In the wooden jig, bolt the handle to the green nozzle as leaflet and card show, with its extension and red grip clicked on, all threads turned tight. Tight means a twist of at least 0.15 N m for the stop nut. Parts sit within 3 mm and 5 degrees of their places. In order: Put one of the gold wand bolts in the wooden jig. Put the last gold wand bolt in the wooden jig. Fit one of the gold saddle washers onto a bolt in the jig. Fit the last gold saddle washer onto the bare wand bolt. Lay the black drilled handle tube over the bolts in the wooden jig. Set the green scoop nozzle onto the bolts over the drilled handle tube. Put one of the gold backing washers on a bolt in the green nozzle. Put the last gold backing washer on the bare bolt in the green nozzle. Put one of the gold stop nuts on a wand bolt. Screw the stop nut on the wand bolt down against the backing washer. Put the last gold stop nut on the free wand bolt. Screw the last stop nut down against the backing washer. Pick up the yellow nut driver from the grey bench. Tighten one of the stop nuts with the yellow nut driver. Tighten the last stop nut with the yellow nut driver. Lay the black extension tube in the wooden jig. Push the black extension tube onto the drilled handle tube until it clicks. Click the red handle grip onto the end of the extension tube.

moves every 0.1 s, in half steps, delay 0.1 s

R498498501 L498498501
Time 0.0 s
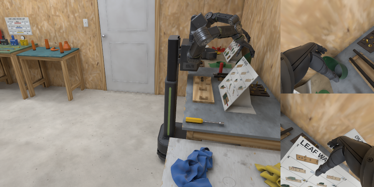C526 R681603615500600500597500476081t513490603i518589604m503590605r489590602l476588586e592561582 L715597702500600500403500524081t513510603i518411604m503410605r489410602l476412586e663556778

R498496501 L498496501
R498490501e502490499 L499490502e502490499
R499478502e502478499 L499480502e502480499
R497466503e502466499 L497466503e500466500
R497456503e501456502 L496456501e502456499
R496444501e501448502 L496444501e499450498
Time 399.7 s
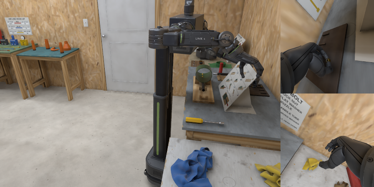C526 R618585470519598491588479457045t512511605i518567605m503568605r489568602l477570592e516546499 L720676635500600500450500587003t515473590i516452591m506463555r492466549l482467545e648607687

L499486502m500499498r500499499l500499499
L499472504
L509458518500494494500
L519454536503488487500
L531460560505480478500r499499499l500499499
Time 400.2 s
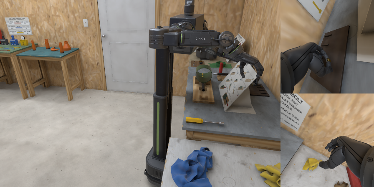C526 R618585470519598491588479457045t512511605i518567605m503568605r489568602l477570592e516546499 L721672636502600500449500586004t514473590i516452592m506462552r492465548l482466543e648606689

L537468575506476476500
L534466586506474474500
L522458587506476476500
L502444584504478476500
L482434575505480478500
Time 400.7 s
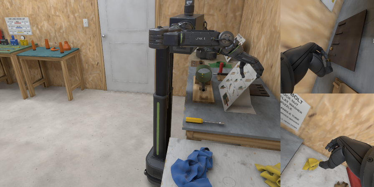C526 R618585470519598491588479457045t512511605i518567605m503568605r489568602l477570592e516546499 L728663653518598507435507576004t514473590i516452592m506462552r491464547l482465543e643602700

L465426564503482481500
L454424555504486484500
L440428548503488487500
L428436543503490489500
L417448537502492491500e413478548
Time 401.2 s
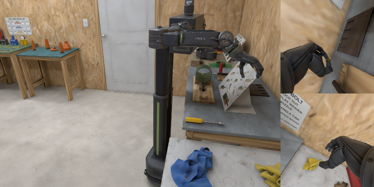C526 R618585470519598491588479457045t512511605i518567605m503568605r489568602l477570592e516546499 L720648666530595512428514568004t514473590i516452592m506462552r491464547l482465543e632594716

L408460535502494493500e404486538
L401472533503496495500e399490531
L398480530
L395488526
L395492524502502501500
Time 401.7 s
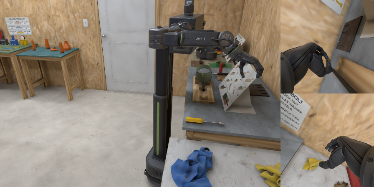C526 R618585470519598491588479457045t512511605i518567605m503568605r489568602l477570592e516546498 L700640673534593514427517566004t514473590i516452592m506462552r491464547l482465543e612590725

L394498522501504504500
L394502520501508506500e403466510
L393508518500510510500e403468501
L393510516499512513500e404468495
L393510516498514515500e402472485
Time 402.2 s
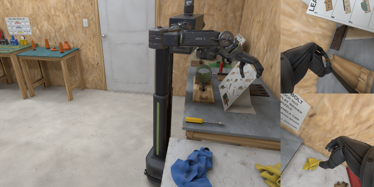C526 R618585470519598491588479457045t512511605i518567605m503568605r489568602l477570592e516546498 L678640677532594513430514570004t514473590i516452592m506462552r491464547l482465543e590584727

L395512516498516515500e390494465
L395512518498518517500e385512444
L395512516497520519500e388522429
L394512514495524522500t502494498i501506496r500499500e401522426
L396512512494528524500e417518430
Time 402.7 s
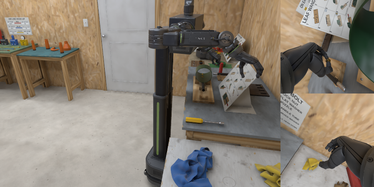C526 R618585470519598491588479457045t512511605i518567605m503568605r489568602l477570592e516546498 L655642680522597508437507578004t514473590i516452592m506462552r491464547l482465543e567583719

L398516511494530526500e436512440
L402522510493532529500e453510452
L416540511494530526500e474516463
L434558508494526524500e490530467
L460572506e504538474
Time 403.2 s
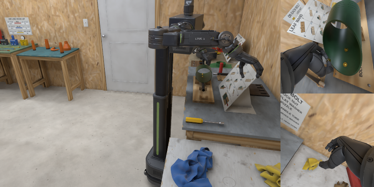C526 R618585470519598491588479457045t512511605i518567605m503568605r489568602l477570592e516546498 L634647682506600502455501589004t516473590i516452591m506462552r491464547l482465542e553586707

L482572502496508509500e510538481
L494552500e510526489
Le507512494
hold
hold
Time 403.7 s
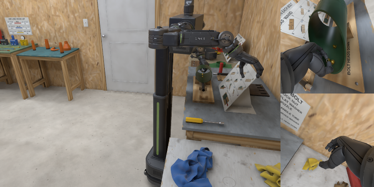C526 R618585470519598491588479457045t512511605i518567605m503568605r489568602l477570592e516546498 L631659682500600500459500591004t516473590i516452591m506462552r491464547l482465542e554592703

hold
L500500502
hold
L502502501
L502502501
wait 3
L502504500
L501508498
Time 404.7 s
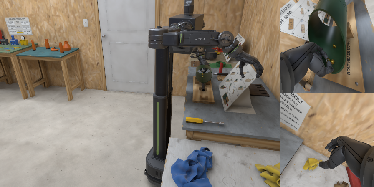C526 R618585470519598491588479457045t512511605i518567605m503568605r489568602l477570592e516546498 L631659682500600500459500591004t516473590i516452591m506462552r491464547l482465542e554592703

L501512498
L500512500
L500514502
L500512502
L500508502
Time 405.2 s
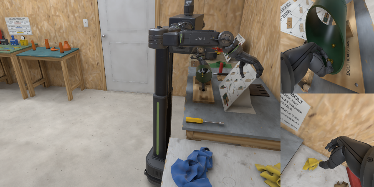C526 R618585470519598491588479457045t512511605i518567605m503568605r489568602l477570592e516546498 L631661682500600500459500591004t516473590i516452591m506462552r491464547l482465542e555593703

hold
hold
L498502500t499492497i501507497
L498502500502508500500t500489495i502510495
L498502499502548500500
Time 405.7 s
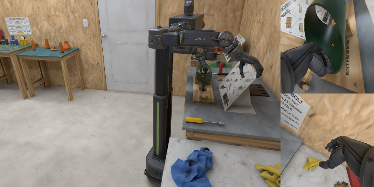C526 R618585470519598491588479457045t512511605i518567605m503568605r489568602l477570592e516546498 L631662682500600500459500591004t515473590i516452591m506462552r491464547l482465542e555593702

L498502499500594502500t500489495i501511494
L500502500500628502500e633468619
L502502501500642502500t502490496e673440632
L500502502500646502500t502491496i497509494e701424619
L498502500499648502500e718420588
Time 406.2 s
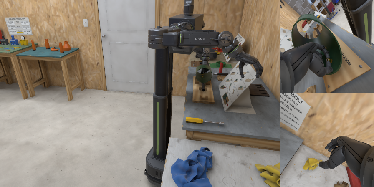C526 R618585470519598491588479457045t512511605i518567605m503568605r489568602l477570592e516546498 L630662681501600501533499594003t514473590i520452592m506462552r491464547l482465542e574589720

L496500501499648502500t503492497i499509495e731418552
L496500499499648502500t502491497i502508496e747412515
L497500503500646502500t501490496i502509495e706444484
L499498511502636501500t500490496e639484470
L501498512502596501500e562512476
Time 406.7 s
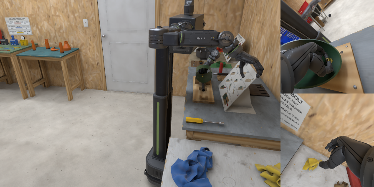C526 R618585470519598491588479457045t512511605i518567605m503568605r489568602l477570592e516546498 L630663681500600500599500514003t516473590i516453591m506462552r491464547l482465542e622572730

L500498508500552500500i501509495e512520489
L497498505500516500500t500492497i500507497e489516499
L497500503500496500500t501497499i500503499
L498500500500478500500t501501500i500500499e485500506
L500500500500440500500i500499499
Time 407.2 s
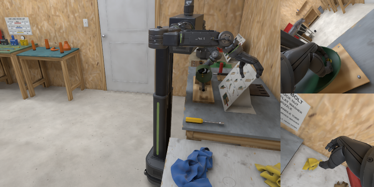C526 R618585470519598491588479457045t512511605i518567605m503568605r489568602l477570592e516546498 L630662682500600501599500484004t515473591i516452592m506462552r491464547l482465542e628575727

L501500498500402500500t501502499i500498499e472458521
L503500497500374500500t501502500i500498500e418480527
L504500499500362498500t500503500i500498500e340524521
L503498505500358498500t500502500i500498500e288556501
L500498510500356498500t500501500i500497500m500501502r500500501l500500501e267574467
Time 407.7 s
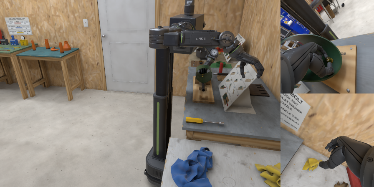C526 R619585470519598491588479457045t512511605i518567605m503568605r489568602l477570592e516546498 L630662681500600500582500558009t516477591i516449591m506462552r491464547l482465542e615572732

L498498509500356500500t499498500i499498500m500501506r500502503l500501504e278572436
L499500504502356500500m500502506r500502506l500501503e293568407
L500500502502358500500i499499500m500501506r500501503l501501505e303580362
L502502501501366498500t499497500i499502501m500500505r500501505l501501505e332570346
L500500502500408498500t499495500i500504501
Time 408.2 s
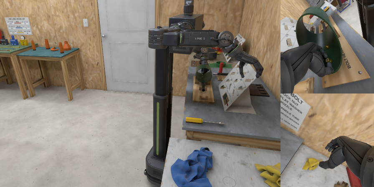C526 R618585470519598491588479457045t512511605i518567605m503568605r489568602l477570592e516546498 L631662682500600500491500600008t515475591i515446591m506464559r491465552l482467547e569587718

L498500500500456500500i500505500
L500502502500492500500t500497500
L502502501500514500500t502493496i502509495m500500499l500500499
L502502500500554500500t503484490i504516489m500500497r500500498l500500498
L501502498500596500500t503480486i505520485l501500498
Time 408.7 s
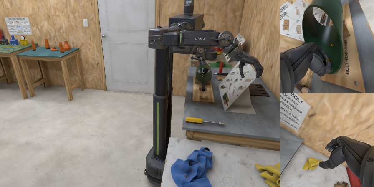C526 R618585470519598491588479457045t512511605i518567605m503568605r489568602l477570592e516546498 L630662682500600500468500595002t515472591i515450592m506464562r491466555l482467550e557592705

L500500498500626500500t502481488i504518487m500500497r500500497l501500498e632470607
L500500500500638500500i504518488m500500497l501500498e667446615
L499500502500640502500t501484491i504516490r500500498e693428604
L499500502500642502500t500486492i503515491m500500497r500500498l500500498e714418581
L497500503500642502500t500488493i503514492r500500498l500500498e732414547
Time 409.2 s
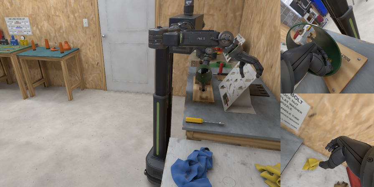C526 R618585470519598491588479457045t512511605i518567605m503568605r489568602l477570592e516546498 L630662681501600501556499583001t516471590i515451591m506463557r492466552l483467547e584585725

L496500501500642502500t500489494i503513493m500500497r500500498e745414509
L497500503500640502500t500490495i502511494r500500498l500499498e701444481
L498498509500632502500t500491496i502510495m500499498r500499498e632484469
L499496511500594502500
Lt500490496r500499499l500499499e510522489
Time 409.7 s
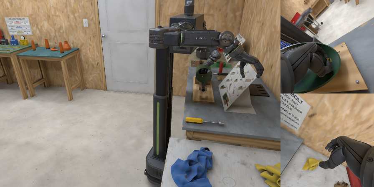C526 R619585470518598491588479457045t512511605i518567605m503568605r489568602l477570592e516546498 L630663681500600500600500495002t515471590i515452591m506463553r492466548l482466544e628571728

Lt501492496i502508495e483524498
L498500500500498500500t501497498i501504498
L500500500500482500500t501500500i500500499l500501501e483506504
L500500500500444500500t500501500i499499500
L500500500500404500500t500502500i499498500e476456520
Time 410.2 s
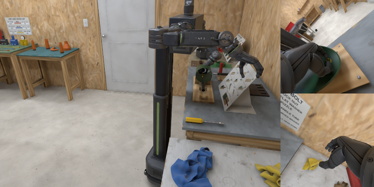C526 R618585470519598491588479457045t512511605i518567605m503568605r489568602l477570592e516546498 L630662682499600500599501489004t515473590i516450592m506462553r492465548l482466544e627575727

L501500498500376498500t500502500i499498500e422474528
L504500499500364498500t501502500i500498500e347520524
L503498505501358498500e289556503
L500498510502356500500e275566476
L498498507502356500500i500498500m500501501r500501501e295552454
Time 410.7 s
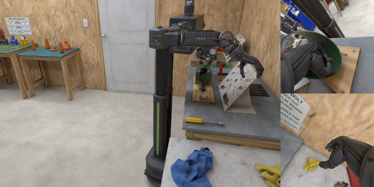C526 R618585470519598491588479457045t512511605i518567605m503568605r489568602l477570592e516546498 L631662681500600500569500572008t515476590i515448592m506462553r492465548l482467544e606574732

L501500504500358500500t500499500m500501504r500500503l500500501e304554423
L503500503500358498500m500500505r500501503e299578371
L503502503500364498500t499498500i500503500m499500508r500500507l501501506e312586334
L498502500500402500500t499495500i500505500r500500505
L496502499500452500500
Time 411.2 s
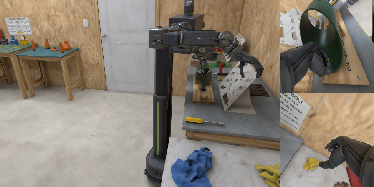C526 R618585470519598491588479457045t512511605i518567605m503568605r489568602l477570592e516546498 L631662682500600500474500597006t515474590i515448592m505463560r492467553l482467548e563589713

L500500498500490500500
L502502501500510500500t501494496i501508495r500500499l500499499
L502502501500548500500t503485491i504516489m500500498r500500498l500500498
L500502500500592500500t504480487i505520485m500500497e581496570
L500500498500624500500t502481488i504518487r500500498l501500498e629472604
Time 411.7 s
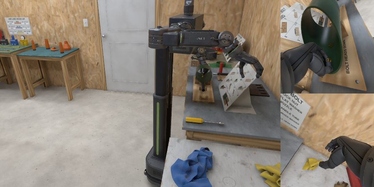C526 R618585470519598491588479457045t512511605i518567605m503568605r489568602l477570592e516546498 L630662682500600500477500597002t515472590i515450591m505464561r492466554l482467549e558592707

L500500498500638500500i504518488m500500497r500500498l501500498e665446618
L500498500500642502500t501483490i503516490r500500498e694426610
L498498500500642502500t501485492i503515492m500500497r500500498l500500498e712420583
L498498500500642502500t502487492i503514492r500500498l500500498e729416550
L496500499499642502500t501488493i502513493m500500497r500500498e743412514
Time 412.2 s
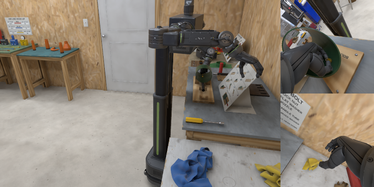C526 R618585470519598491588479457045t512511605i518567605m503568605r489568602l477570592e516546498 L630663681501600501571499571001t515471590i516451591m505464556r492466551l483467546e592582729

L495500503500640502500t501490495i502511494r500500498l500500498e706440484
L496498509500632502500t501491496i502509495e641478469
L499498511502592501500t500496499i500504499m500500501l500499500e576498475
L500498506500542500500t501500500i499500500r500500501l500500501e538496486
L499498504500508500500t500501500i499499500
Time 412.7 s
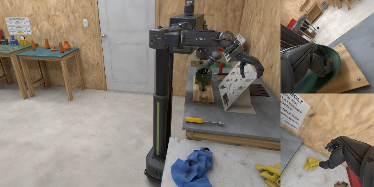C526 R618585470518598491588479457045t512511605i518567605m503568605r489568602l477570592e516546498 L630663681500600501599500488002t515472590i516451591m505464555r492466549l482467544e630572727

Lt500501499i499499499
Lt500502499i499498499
L500500502500498500500i499498500
L500500500i500498500
hold
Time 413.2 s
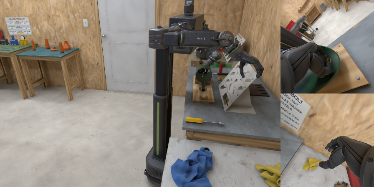C526 R618585470519598491588479457045t512511605i518567605m503568605r489568602l477570592e516546498 L630663682500600501599500488006t515475589i515448591m505463555r492466550l482467545e632571727

Lt500500501i500498500m500500503r500500502l500500502
Lm500500505l500500503e492506502
Lm500500505e483512504
L496500501500488500500m500500504r500500502e475508508
L496500501498454500500l500500501e483480513
L496500501498422500500l500500502e493452514
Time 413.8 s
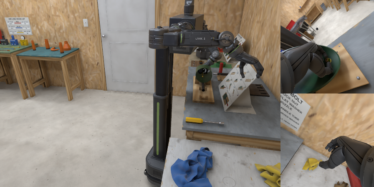C526 R618585470519598491588479457045t512511605i518567605m503568605r489568602l477570592e516546498 L630663682500600501600500490007t515475590i515446591m505464561r492466552l482467548e630572727

L500500498498396499500t500501500r500500502e438474526
L502498500500378498500e340530528
L501498506500364500500e272568513
L499496513502358500500e256578480
L496498509500356500500e278562454
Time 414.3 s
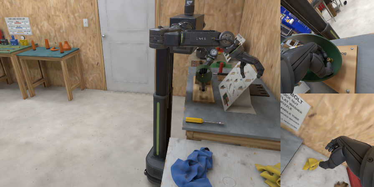C526 R619585470518598491588479457045t512511605i518567605m503568605r489568602l477570592e516546498 L630662681500600499580501560008t515476590i515446591m505464562r492466555l482467550e609573732

L499500504500356500500e302550432
L502500501500356500500e301566389
L503500503500356500500e308584340
L500500502500388500500t500495500i500504500e356570352
hold
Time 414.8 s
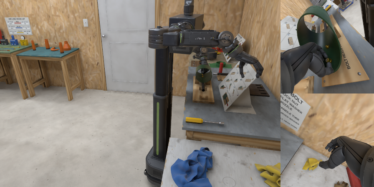C526 R618585470519598491588479457045t512511605i518567605m503568605r489568602l477570592e516546498 L630662682500600500486500599008t515476590i515446591m505464562r492466555l482467550e564587715

L499502496500480500500i500505500
L502502500500504500500
L504502499500538500500t500499499i501505498e528508520
L502502500500580500500t502489493i503513492m500500498r499499498l500500498
L500502498500618498500t503480486i505520485m500500497r500500497l501500498e612482596
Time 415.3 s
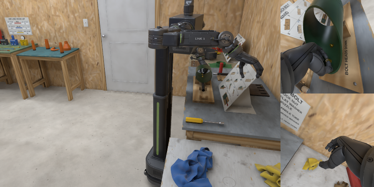C526 R618585470519598491588479457045t512511605i518567605m503568605r489568602l477570592e516546498 L630662682500600500466500594003t515472590i515450592m505464562r492466555l482467550e556592705

L500502500500636500500e657448626
L500500500500642500500t502479487i504519487m500500497r500500498l501499498e687430622
L498502500500644502500t502481489i504518488r500500498e710422598
L496502499500644502500i504518489m500500497r500500498l500500498e725418566
L496502499500644502500t501484491i503516490r500500498l500500498e740414529
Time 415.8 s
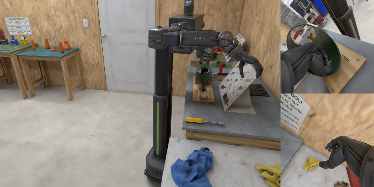C526 R618585470519598491588479457045t512511605i518567605m503568605r489568602l477570592e516546498 L630662682501600500556499583002t515472590i516450591m505464558r492466551l483467547e588583728

L494502500500642502500t501485492i503515491m500500497r500500498e729428492
L495502505500640502500t501486493i503514492r500500498l500500498e672466472
L496500509500612502500i502512493r500499498l500499498
L498500509500568502500t500486493m500499499
L497500505500530500500t500485492m500499499e491524496
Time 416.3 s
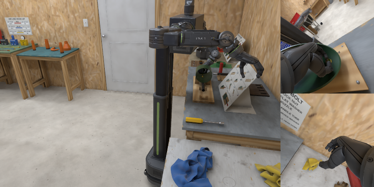C526 R619585470518598491588479457045t512511605i518567605m503568605r489568602l477570592e516546498 L629662681501600500600499495003t516473590i516451591m505464554r492466548l482466544e629571728

L497500503500506500500t500493497i500507497
L499500502500490500500t501501500i499501499m500501501r500501501l500501501
L500500502500466500500t501502500i499499500m500501501e509474504
L500502500500436500500t501502500i499498500
L500502498500410500500t501502500i499497500e507440513
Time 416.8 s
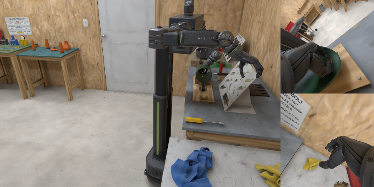C526 R618585470519598491588479457045t512511605i518567605m503568605r489568602l477570592e516546498 L629662682500600500599500490004t515474590i516451591m505464554r492466548l482466544e628573728

L501500496498390500500t500502500e426482527
L504500499498376500500t500502500e327544527
L501498506500366500500t500502500e263580508
L499498511500360500500t500500501i500498500m500500502r500500501l500500501e255580477
L496498509502358500500t499499500m500500505r500500503e284558453
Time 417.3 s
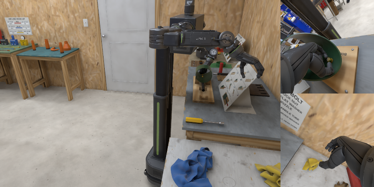C526 R618585470519598491588479457045t512511605i518567605m503568605r489568602l477570592e516546498 L630662681500600499577501563008t516477590i515448591m505464554r492466549l482467544e607573732

L499500504500358500500i499498500m500500505l500499503e302552426
L503500503500358500500t499499500m500500505r500501503l500500503e299572379
L503500503500360500500t500498500i500501500m500499504r499500504l501501504e311584339
L500502502500398500500t500495500i501504500
hold
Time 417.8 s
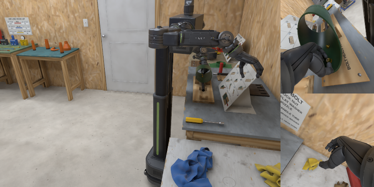C526 R618585470519598491588479457045t512511605i518567605m503568605r489568602l477570592e516546498 L630662682500600499484501599008t515475590i515446591m505464561r492467553l482467548e563588714

L498502500500488500500i500504500m500500501l500500501
L502502501500508500500t500501499i500502499e501506496
L502502501500546500500t501490494i501510494m500500498r500499499l500500499e532510521
L502502500502588500500t503481488i504518487r500500497l501500498
L500500500501622498500t503478486i505520485m500500497e623474603
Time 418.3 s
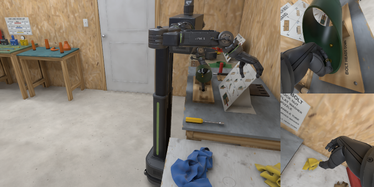C526 R618585470519598491588479457045t512511605i518567605m503568605r489568602l477570592e516546498 L630662682500600500470500595003t515472589i515450591m505463562r491466555l482467550e557592706

L500500500500636500500i505521485m500500497r500500498l501500498e663442626
L498500500500640502500t503479487i505520486r500500498l501500498e692424619
L498500499500642502500t502480488i504519487m500500497r500500498l500500498e710422590
L496502499500642502500t501482489i504517488r500500498l500500498e726416557
L495502497499642502500t500484491i503516490m500500497r500500498l500500498e740418519
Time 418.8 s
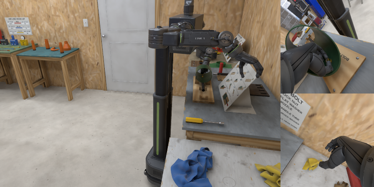C526 R618585470519598491588479457045t512511605i518567605m503568605r489568602l477570592e516546498 L630662682501600500561499579002t516472590i515450591m505463558r492467551l483467547e590582728

L494502501500640502500t500486492i503514491r500500498e715434488
L494500508500636502500t500486493i502513492m500500498r500499498l500499498e653474470
L496500509500604502500m500500498e576506475
Lm500499498e517522487
L497500503500522500500t501487493i500512493r500499499e485524498
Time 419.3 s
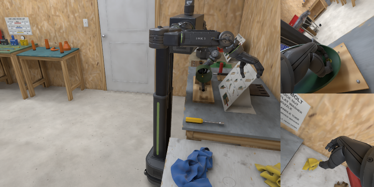C526 R619585470518598491588479457045t512511605i518567605m503568605r489568602l477570592e516546498 L629662682500600500600500492002t515472590i517451591m505463554r492466548l482466544e629571728

L497500503500500500500t500494497i499506497m500500501
L499500502500488500500t500501500i499500500r500501500
L500500502500462500500t500502500i499499500r500501501
L500500500500432500500t501502500i500498500
L500502498500408500500t501503500i500497500e501444514
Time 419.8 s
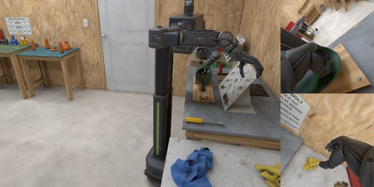C526 R618585470519598491588479457045t512511605i518567605m503568605r489568602l477570592e516546498 L629662682500600500600500491004t514473590i517451591m505463554r492466548l482466543e628573728

L501502496498390500500e416490527
L504500499500376498500t500502500e323542526
L502498508500366500500e266576505
L499498511502360500500e262576473
L498500507500358500500t500499500i499499500m500501503r500500502l500501503e290558451
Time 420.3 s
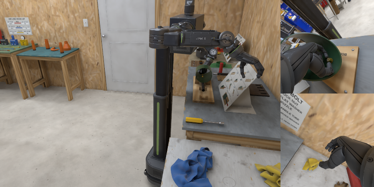C526 R618585470519598491588479457045t512511605i518567605m503568605r489568602l477570592e516546498 L630662681500600499576500565009t515476590i517448591m505463554r492466549l482466543e606573732

L501500504500358500500i498499500m500500505r500499504e298558418
L505500503500358500500i498499500m500501506l500499504e295582366
L503500503500362500500t500498501i499502501m500500505r500500505l500500504e315582338
L498500500500402500500t500496501i500504501
L496500501500452500500t500496500i500505500
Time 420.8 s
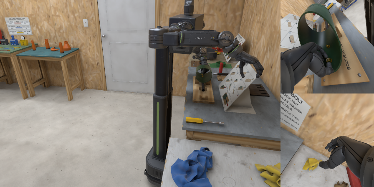C526 R618585470519598491588479457045t512511605i518567605m503568605r489568602l477570592e516546498 L630662682500600500482500598007t515475590i515447591m505464561r492466553l482466548e563589713

L500502500500490500500t500496500
L502502501500510500500t500499499i500503498e505508497
L502502501500550500500t501490494i502511493m500500499r500500498l501500499e538506530
L502502500501592498500t502483489i504518487m500500497l501500498
L500502500500624498500t502482489i504518487r500500497e630470610
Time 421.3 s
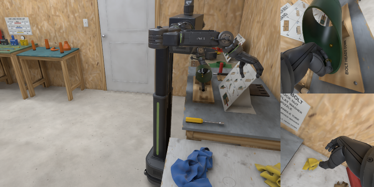C526 R618585470519598491588479457045t512511605i518567605m503568605r489568602l477570592e516546498 L630662682500600500470500596003t515472590i515450592m505464562r492466555l482467549e558592706

L500500500500638500500t502482490i504518488m500500497l501500498e667444623
L498500500500642502500t502483491i504518489m500500497r500500498l500500498e693428613
L498502500500642502500t501485491i503517489r500500498e713420587
L496502499500642502500t500486492i503516490m500500497r500500498l500500498e726418553
L495502497500642502500t500488493i503514491r500500498e733420518
